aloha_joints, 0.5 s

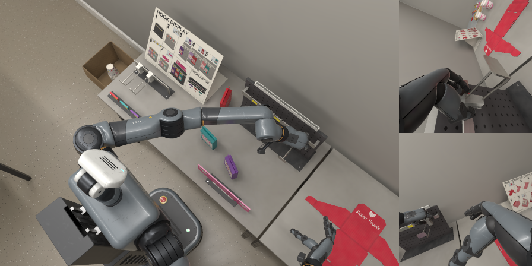R joints -15 54 40 94 -83 68 -161, 480 -473 360, 32 71 -63, 91 -42 -2, 96, tips 17 -13 122, 29 106 123, 6 107 125, -18 107 121. L joints 80 -3 -48 25 -124 33 141, 726 -220 250, 55 8 -83, -35 93 -14, 22, tips 17 -20 124, 26 -73 125, 6 -43 71, -13 -40 63. Torso joints 695. Base. Camera 176 -340 1584, 19 29 -94, 76 -65 -5
[1.402, -0.059, -0.833, 0.428, -2.173, 0.578, 2.467, 0.22, 0.017, -0.020, 0.124, 0.026, -0.073, 0.125, 0.006, -0.043, 0.071, -0.013, -0.040, 0.063, -0.269, 0.946, 0.703, 1.644, -1.455, 1.186, -2.810, 1.00, 0.017, -0.013, 0.122, 0.029, 0.106, 0.123, 0.006, 0.107, 0.125, -0.018, 0.107, 0.121, 0.695, 0.000, 0.000, 0.000]

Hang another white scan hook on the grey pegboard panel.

[1.395, 0.009, -0.879, 0.587, -2.221, 0.648, 2.598, 0.23, 0.017, -0.019, 0.124, 0.026, -0.073, 0.125, 0.006, -0.044, 0.075, -0.013, -0.040, 0.066, -0.269, 0.946, 0.704, 1.646, -1.456, 1.186, -2.809, 1.00, 0.017, -0.013, 0.122, 0.029, 0.106, 0.124, 0.006, 0.107, 0.125, -0.018, 0.107, 0.121, 0.696, 0.000, 0.000, 0.000]
